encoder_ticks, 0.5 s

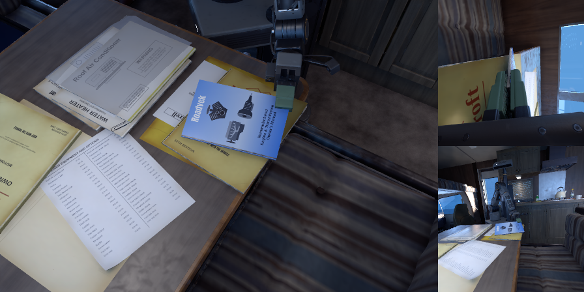R joints -99 31 123 39 -51 76, 67 534 56, 36 88 -31, 15 27 95, 5. Torso joints 329. Camera 340 1036 734, -13 -53 -84, -97 24 0
919,2406,3445,2496,1467,2907,5,329

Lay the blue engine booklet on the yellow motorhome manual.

919,2407,3445,2497,1467,2906,45,329
